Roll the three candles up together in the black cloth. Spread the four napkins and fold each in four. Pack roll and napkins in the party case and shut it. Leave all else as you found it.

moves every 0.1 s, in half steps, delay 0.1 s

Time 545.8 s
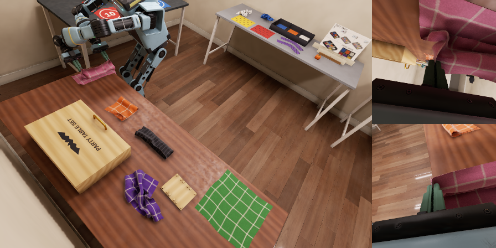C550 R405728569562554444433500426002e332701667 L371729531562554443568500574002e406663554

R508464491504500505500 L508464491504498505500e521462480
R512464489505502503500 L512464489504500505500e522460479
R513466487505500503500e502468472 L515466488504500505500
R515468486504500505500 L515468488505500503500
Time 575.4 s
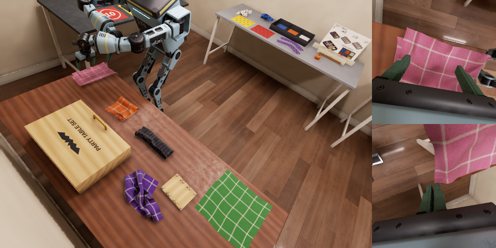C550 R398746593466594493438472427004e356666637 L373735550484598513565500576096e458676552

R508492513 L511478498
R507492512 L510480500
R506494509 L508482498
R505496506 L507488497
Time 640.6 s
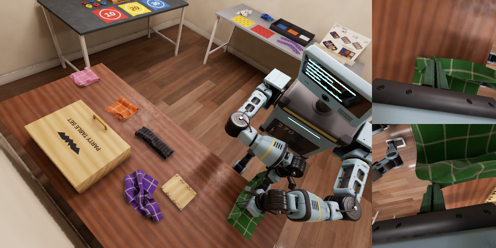C550 R644721366475595521436500424002e597670403 L610723328475595521565500576002e700679317

R474500524 L473500525 B499517501
R475500522 L473500523 B499517501
R474500524 L473498523e475490519 B500517501
R473500523 L473498523e478488519 B500517501
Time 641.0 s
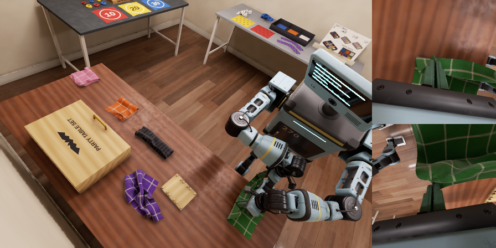C550 R644721366475595520436500423002e597669404 L610723328475595521565500576002e700678317

R474500521 L473500523 B500516501
R475500522500502500500 L474500524 B500516501
R475498522 L475500522 B499516501
R477500520 L475500519 B499515501
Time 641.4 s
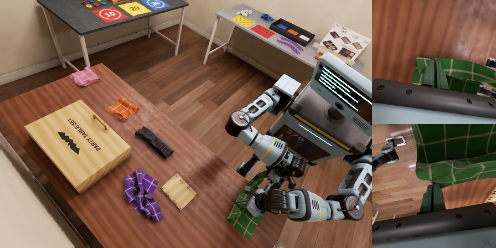C550 R644721366475595520435499424002e598669404 L610723328475595521564500577002e700676317

R479500520 L478500519 B500514501
R478500519 L478500519 B500513501
R479500517 L479500517500502500500 B500513501
R482500516 L479498517 B500513501
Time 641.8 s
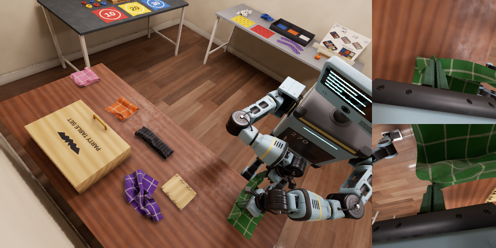C550 R644721366475595520436499423002e599669405 L610723328475595521565500576002e700675318

R483500515 L482500516 B500512501
R483500515 L483502515 B500510501
R483500515 L484500513 B500509500
R485500512 L485500512 B499509500
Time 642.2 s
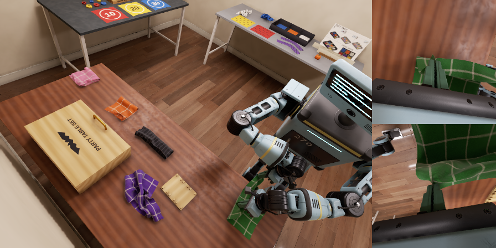C550 R644721366475595520436499423002e600669406 L610723328475595521565500576002e700674320

R488500511 L488500511 B499508500
R492500509 L489500509 B500507501
R490500508 L490500508 B500506501
R490500508501502498500 L491500506 B500505500
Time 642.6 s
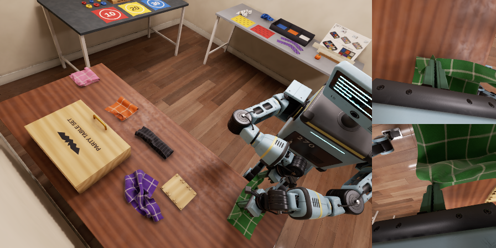C550 R644721366475595520436499423002e601669407 L610723328475595521564500576002e700674321

R494500505 L494500505 B500504500
R498500503 L495500504 B500503500
L497500501
R497500501
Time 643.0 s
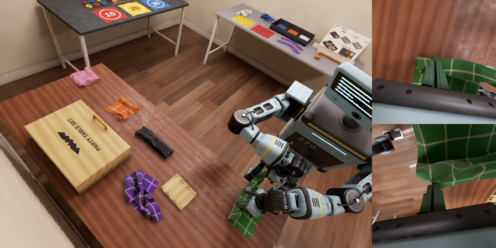C550 R644721366475595521435500424002e601669408 L610723328475595521564500576002e700673323

L499500502
L499500502
hold
hold
hold
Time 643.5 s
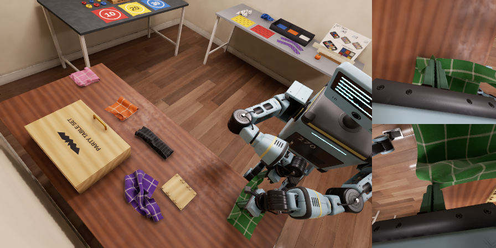C550 R644721366476595521435500424002e601669408 L610723328475595521564500576002e700673323

R501502498502500501500 L501502498502500501500
R505502496e506486487 L505502496
R510504492504500505500e510480478 L510506492504500505500
R512506489505500506500e516480470 L513508487505500506500
R515510488507500507500e519476465 L517510485507500507500
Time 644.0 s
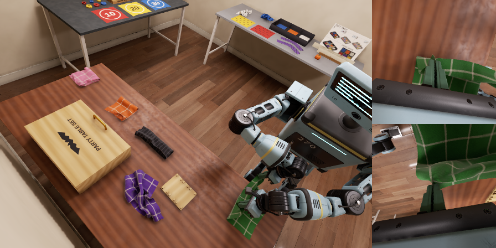C550 R645722365473594523435500424002e603666403 L611724327473594523564500576002e704676318

R515510486506500509500e525472459 L517508485508500510500
R517508485508500510500e530470455 L518508484508500510500
R518508484508500510500e533472455 L518508484509500508500
R518510484508500510500e534478458 L517512485509500508500
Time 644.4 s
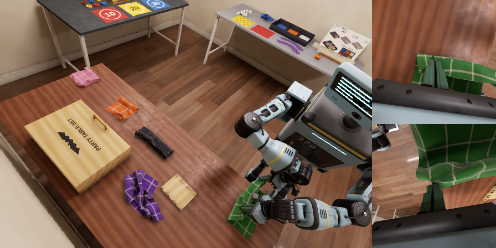C550 R648724362468591527435500424002e608661397 L614726324468591527564500577002e709679312

R517512485507500507500e533486462 L517512485508500510500
R515512486507500507500e535490463 L517512485506500509500
R515514486507500507500e531492468 L517516485507500507500
R515516486506500509500e534490468 L516516487507502507500
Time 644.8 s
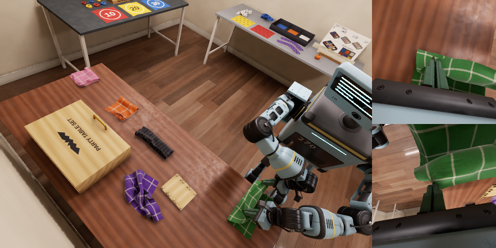C550 R652727359462587533435500424002e615658388 L618728321462587532564500577002e716685306

R513518487506500509500e536484469 L516516487507500507500
R513518487505500506500e539490468 L515518488507500507500
R513516487505500506500e535490473 L515518486506500509500
R513518487504500508500e538492473 L513520487504500508500
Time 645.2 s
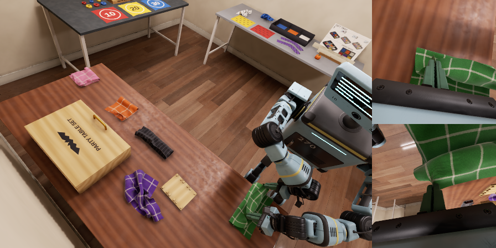C550 R655730356457582537435500424002e623655381 L622732318457582537565500576002e722690303

R513518487506500509500e537502474 L515518486505500506500
R512516489505500506500 L514516490505500506500
R510512492504500505500 L510512490505500506500
R506510495504500505500 L506510495
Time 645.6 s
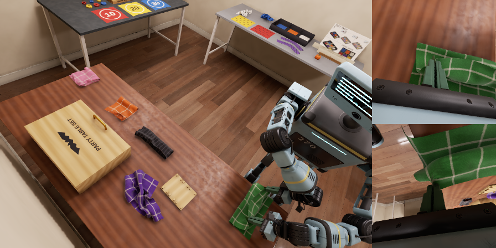C550 R659734353453578540435500424002e631656375 L625736315453579540564500576002e728694302

R505506496 L506506495502500501500
L504504498502500501500
R501500498
hold
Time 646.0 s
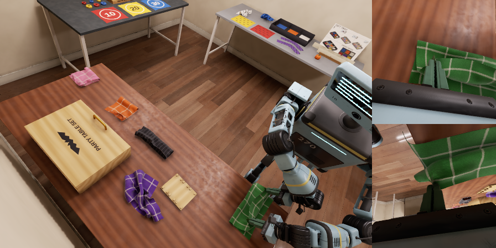C550 R660735353451577542435500424002e633658374 L626737314451577542565500576002e729696301

hold
R499498502 L497498501
R498496503498500499500 L496494502498500499500
R494492505498500496500 L494490505497500498500
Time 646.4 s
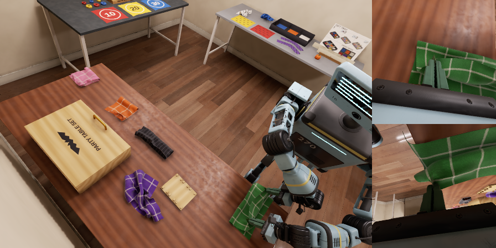C550 R659735353451577541435500424002e633658374 L626737315451577542565500576002e729696302

R490488508498500496500 L492488509495500497500
R488484511496500495500 L488484511496500495500
R487480513496500495500 L485480512496500495500
R485480512496500495500 L484480513496500495500
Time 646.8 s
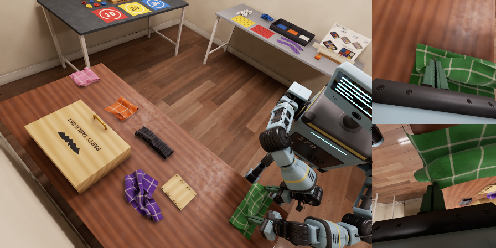C550 R657732355454580539435500424002e628654377 L623733317454580539565500576002e725692302

R487480513496500495500 L485480514495500494500
R487480513495500494500 L485480514495500494500
R487480513495500494500 L485480512496498495500
R485482514496500495500 L484482513496500495500
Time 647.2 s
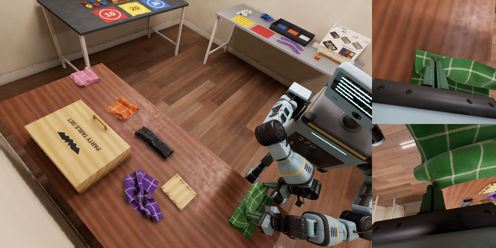C550 R654727358457583536436500424002e622650382 L620729320457583536564500577002e720688304

R484482513496500495500 L484482513495500494500
R484482513496500495500 L483480515493500496500
R483482515496500495500 L484482516495500497500
R483482515496500495500e479478527 L483482515496500495500
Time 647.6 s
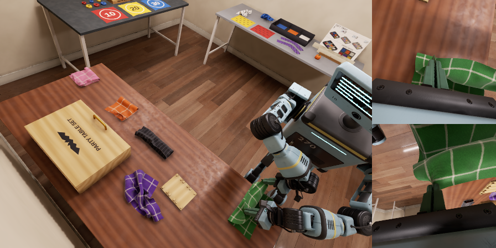C550 R651724360460585533436500423002e618648387 L617725322460585533565501576002e716685307

R484482513496500495500 L483484515496500495500
R484484516498500496500 L482484516498500496500
R482486516498502496500 L482486516498500496500
R482490516 L480488515
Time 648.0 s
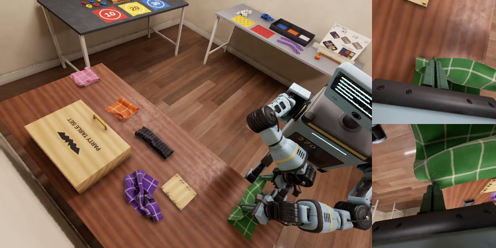C550 R646720364463588531435500424002e612644394 L612722326463588531565500576002e709680312

R482492516499500497500 L482492516498500499500
R483494515 L483496515498500499500
R484496513 L484496513
R488498511 L488498511
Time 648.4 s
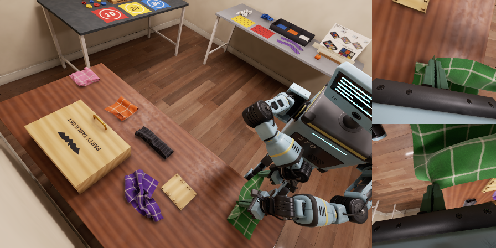C550 R643719367464588531435500424002e609643398 L609720329464588530565500576002e706678316

R493500507 L491498506
R496500502
hold
hold
hold
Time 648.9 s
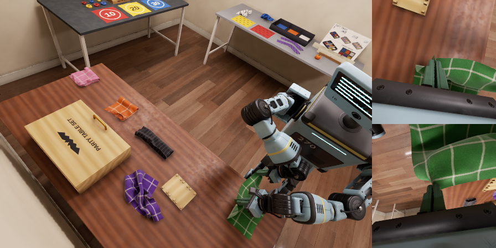C550 R641718368464588531435500424002e608643400 L607720330464588530565500576002e704677318

hold
R502504501 L502504501
R503506499501500503500 L503508499502500501500
R501512498502500504500 L501512498502500504500
R502516497504500505500 L502514497504500505500
